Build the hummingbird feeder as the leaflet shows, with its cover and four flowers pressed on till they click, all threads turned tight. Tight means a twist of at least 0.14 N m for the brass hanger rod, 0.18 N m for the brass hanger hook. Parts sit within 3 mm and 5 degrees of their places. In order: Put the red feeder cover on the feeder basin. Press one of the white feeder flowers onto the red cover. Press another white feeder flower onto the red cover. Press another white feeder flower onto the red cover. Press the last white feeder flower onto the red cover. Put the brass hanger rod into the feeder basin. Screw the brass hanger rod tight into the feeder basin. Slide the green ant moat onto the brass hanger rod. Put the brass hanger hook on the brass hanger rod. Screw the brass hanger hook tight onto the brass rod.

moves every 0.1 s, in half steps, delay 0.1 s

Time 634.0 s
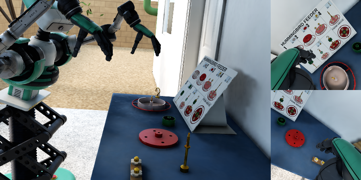C516 R466537477500600500599500489096t515488623i521606624m504606625r487607622l472604602e386548459 L515546573500600500401500511096t515512623i521394624m504394625r487393622l472396602e462533648

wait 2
Li501500500r500511501l500502501
Li502500500m501500500r500542494l502524507
Li502500500m502500500r502563467l506554496
Lr503551448l507561468
Ll505539455
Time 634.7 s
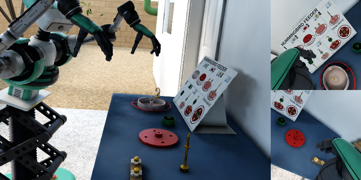C516 R466537477500600500599500489096t515488623i521606624m504606625r487607622l472604602e386548459 L515546573500600500401500511096t515512623i523395624m505394625r488437613l474423609e462533648

Ll501511465
Ll500499484
Lr500499495l500499494
hold
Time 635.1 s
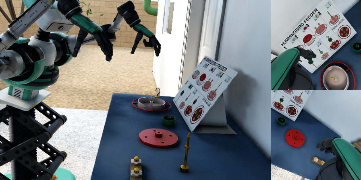C516 R466537477500600500599500489096t515488623i521606624m504606625r487607622l472604602e386548459 L515546573500600500401500511096t515512623i523394624m506394625r490461571l478461563e462533648

Ri501500500r500489501l500498501
Ri502500500m501500500r500458494l502476507
Ri502500500m502500500r502437467l506446496
Rm502500500r503449447l507439468
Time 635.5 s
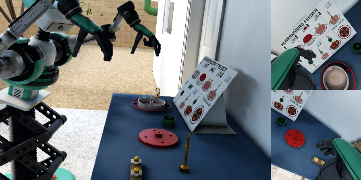C516 R466537477500600500599500489096t515488623i522605624m504606625r487590622l472598605e386548459 L515546573500600500401500511096t515512623i523394624m506394625r490460566l478461560e462533648

Rr502477457l505461455
Rl501489465
Rr500500496l500500486
Rr500500498l501500497
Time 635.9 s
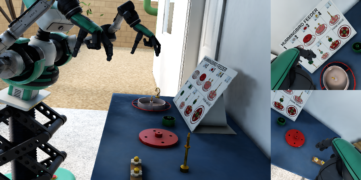C516 R466537477500600500599500489096t515488623i523606624m506606625r490540571l479538566e386548459 L515546573500600500401500511096t515512623i523394624m506394625r490460566l478461560e462533648

R497492500r500500498l501500498e498500499 L497490500e502506494
R496474502r500500498e503486500 L494474500e502510486
R496456502500500497500r500500498l500500498e507472501 L494456500500500497500e500506476
R496446502r500500498e511466502 L496444502e497494470
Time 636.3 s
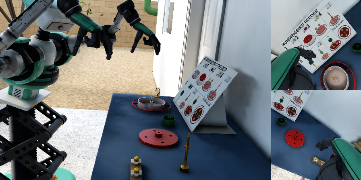C516 R466535477500600500599500489096t515488623i523606624m506606625r490539569l479538562e386546459 L514543573500600500401500511096t515512623i523394624m506394625r490460566l478461560e462534647

R494458500l500500499e509468502 L499456502e493486475
R500464500l500501499e506468502 L500466500e492484479
R503466500r500501499e503466503 L503468500e490482481
R503466500e505466504 L503468500502500501500e488486477
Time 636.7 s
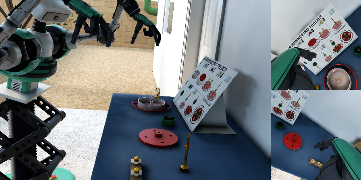C516 R465526477502600500599498489096t515488623i523606624m506606625r490539567l479538561e388539460 L514534573501600500401501511096t515512623i523394624m506394625r490460566l478461560e461532641

R504474501502500501500e503470503 L503476500e488490477
R506490500e506488502 L503492500e494504479
Re507502501 L503504500e499514486
R503504500499500502500 L503508500500500503500
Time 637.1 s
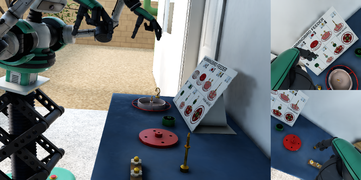C516 R466519477501600500599499489096t515488623i523606624m506606625r490540566l479539560e389533461 L514527573500600500401500511096t515512623i523394624m506394625r490460566l478461560e459530637

hold
hold
hold
B503498498
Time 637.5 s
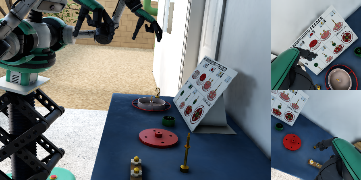C516 R467520477500600500599500489096t515488623i523606624m506606625r490540566l479539560e390534461 L515529573499600501401499511096t515512623i523394624m506394625r490460566l478461560e459531636

B509493494
B516487489
B523481484
B528477480
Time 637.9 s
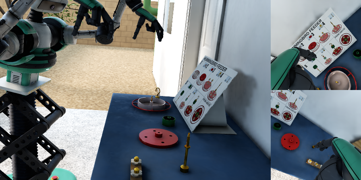C516 R466519475501600499599499488096t515488623i523606624m506606625r490540566l479539560e391534457 L516528570500600500401500512096t515512623i523394624m506394625r490460566l478461560e463531631

B532474478
B534472476
B535471475
L500498500 B534473476
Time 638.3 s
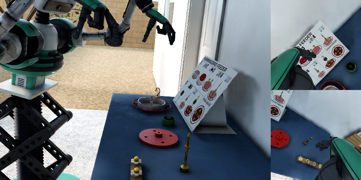C516 R472520453500600500598500481096t515488623i523606624m506606625r490540566l479539560e394534443 L528528545499600500402499519096t515512623i523394624m506394625r490460566l478461560e478531612

B531475479
B526479482
B520483486
B514489490
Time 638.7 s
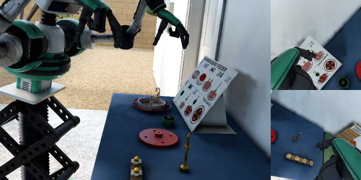C516 R475520436500600500597500475096t515488623i523606624m506606625r490540566l479539560e397534430 L536529524499600501403499525096t515512623i523394624m506394625r490460566l478461560e491531593

hold
L498498506498500499500
hold
hold
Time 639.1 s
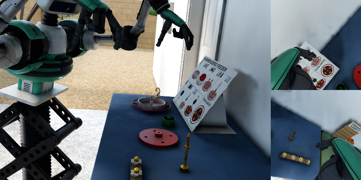C516 R476520429500600500596500473096t515488623i523606624m506606625r490540566l479539560e397534426 L539529516499600501404499527096t515512623i523394624m506394625r490460566l478461560e494531588

L500500497
hold
hold
hold
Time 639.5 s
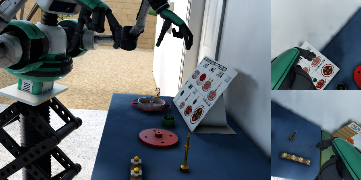C516 R476520430500600500596500473096t515488623i523606624m506606625r490540566l479539560e397534426 L539529516500600500404500527096t515512623i523394624m506394625r490460566l478461560e494531588

L493520483500502500500t500498501i500505501m500502500e500500503
L488544463500504500500t500493501i500511501m500508500e500502506
L484566446500504500500t500489501i501514501m500512500e500504503
L480582438498506499500t500487501i501512500m500512500e501512496
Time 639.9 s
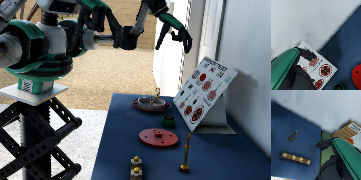C516 R475520430500600500596500473096t515488623i523606624m506606625r490540566l479539560e397534426 L537533513500600500404500528096t515509624i523400625m506397625r490460566l478461560e494531588

L480600438498506499500t500488500i500511500m500512500e499532489
L481612443499506502500t500488500i500504500m500512500
L481620449499506502500t500495500i500505500m500505500
L486624456t500495500m500505500
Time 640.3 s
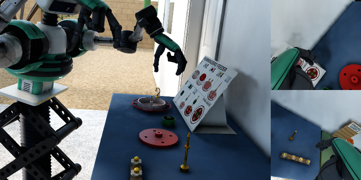C516 R475520430500600500596500473096t515488623i523606624m506606625r490540566l479539560e397534426 L533554500500600500405500532065t515494624i524415626m506413625r490460566l478461560e494537586

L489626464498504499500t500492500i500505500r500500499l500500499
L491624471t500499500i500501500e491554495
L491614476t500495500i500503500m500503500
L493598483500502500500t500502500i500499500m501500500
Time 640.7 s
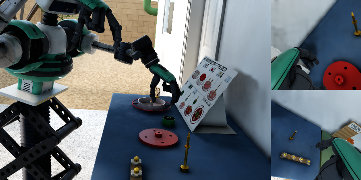C516 R475520430500600500596500473096t515488623i523606624m506606625r490540566l479539560e397534426 L531581492500600500406500535054t515487625i524418626m506417625r490460566l478461559e492551583

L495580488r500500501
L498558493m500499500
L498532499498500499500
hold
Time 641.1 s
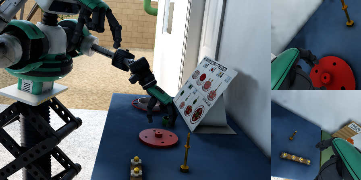C516 R475520430500600500596500473096t515488623i523606624m506606625r490540566l479539560e397534426 L530599488500600500407499536056t515488625i524418626m507418625r490460566l478461559e489558582

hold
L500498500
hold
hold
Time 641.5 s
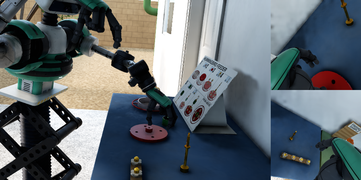C516 R475520430500600500596500473096t515488623i523606624m506606625r490540566l479539560e397534426 L529600489500600500407500535056t515489625i524418626m506418625r490460566l478461559e489559582

L500498500
hold
L500498500
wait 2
L486496517
L470492535
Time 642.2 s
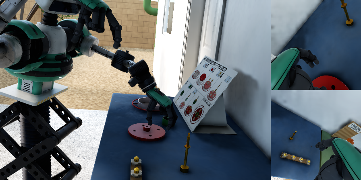C516 R475520430500600500596500473096t515488623i523606624m506606625r490540566l479539560e397534426 L529600489500600500407500535056t515489625i524418626m506418625r490460566l478461559e489559582

L461492548e513506552
L458494551
L464504541
L475510529503500500500
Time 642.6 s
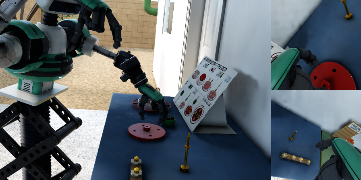C516 R475520430500600500596500473096t515488623i523606624m506606625r490540566l479539560e397534426 L521599499501600499406501535056t515489625i524418626m506418625r490460566l478461559e492561592

L487510515
hold
hold
hold
L500508500499502502500t500497500i500503500m500503500
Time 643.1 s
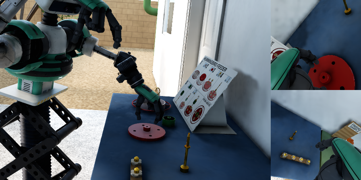C516 R475520430500600500596500473096t515488623i523606624m506606625r490540566l479539560e397534426 L519600501501600500406501535056t515489625i524418626m506418625r490460566l478461559e492562596

L500520500t500495500i500505500m500505500
L499528502t500495500i500505500m500505500
L499530502t500496500i500505500m500505500
L502526501t500496500i500505500m500505500
